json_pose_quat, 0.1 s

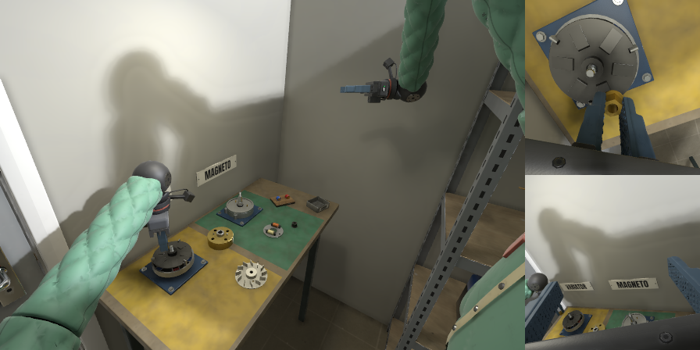R 663 -411 517, 80 59 -7, 58 -80 -14, 110. L 799 234 126, 0 0 -100, -91 42 0, 16. Base. Camera 232 433 624, 62 -64 -44, -71 -71 4
{"right": {"position": [0.663, -0.411, 0.517], "rotation": [0.256, -0.710, -0.179, -0.631], "gripper": 0.110}, "left": {"position": [0.799, 0.234, 0.126], "rotation": [0.001, 0.538, -0.843, 0.000], "gripper": 0.016}, "base": [0.000, 0.000, 0.000]}

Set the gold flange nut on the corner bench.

{"right": {"rotation": [0.256, -0.710, -0.179, -0.632]}, "left": {"position": [0.786, 0.251, 0.114], "rotation": [0.002, 0.384, -0.923, 0.000], "gripper": 0.000}}
